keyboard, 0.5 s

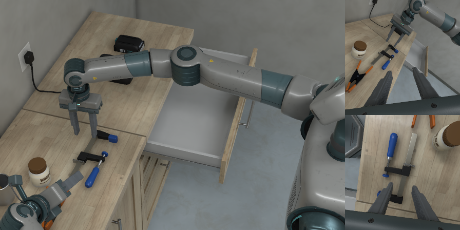R -274 1252 1182, 1 100 0, -98 1 21, 50. L -261 1102 852, 27 49 83, 76 -64 13, 55. Camera 2224, 1 70 71, 100 -2 0

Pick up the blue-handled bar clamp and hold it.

R> f10 w1 e3 L> a6 w3 i1 q2 l4
